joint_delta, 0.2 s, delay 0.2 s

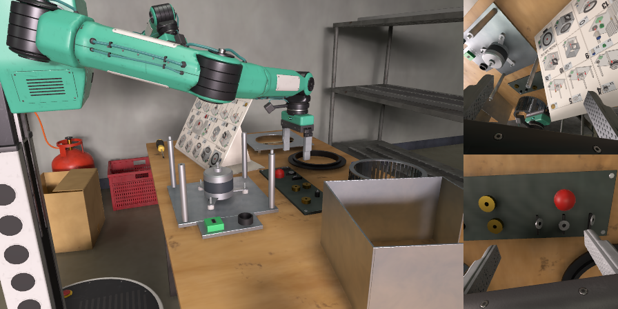R joints 73 24 -83 62 -103 83 -149, 731 -181 102, -1 0 -100, -13 99 0, 102. L joints 78 50 -65 136 85 -80 39, 438 108 343, 22 -42 -88, 73 67 -14, 110. Torso joints 710. Base. Camera 251 -1157 439, 26 92 -30, 96 -28 -3

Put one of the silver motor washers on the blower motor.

R477490491476487467490500 B500500500
